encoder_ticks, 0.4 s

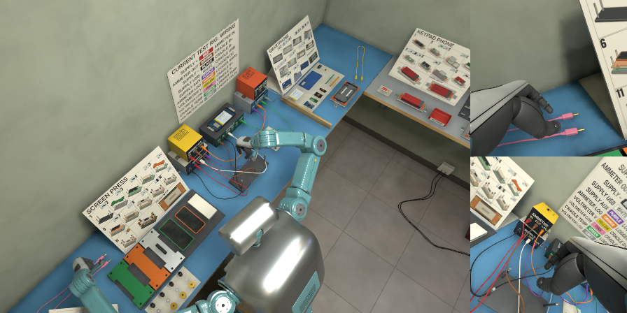R joints 152 73 -83 123 -83 99 -125, 469 -309 223, 0 4 -100, 100 -7 -1, 11, tips 15 29 124, 15 65 125, 6 44 74. L joints 128 65 -105 71 -77 52 -159, 692 448 65, 7 -33 -94, -98 -20 0, 11, tips 15 -28 125, 15 -65 126, 6 -43 74. Torso joints 92. Base. Camera -6 331 1474, 34 -41 -85, -78 -62 -1
3775,2875,1099,3446,1099,3170,627,11,15,29,124,15,65,125,6,44,74,3508,2790,852,2857,1172,2642,242,11,15,-28,125,15,-65,126,6,-43,74,92,0,0,2048

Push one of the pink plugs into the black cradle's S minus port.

3775,2875,1099,3445,1099,3170,627,10,15,29,124,15,65,125,7,44,74,3501,2786,853,2856,1173,2635,241,10,15,-28,125,15,-65,126,6,-43,74,92,0,0,2048
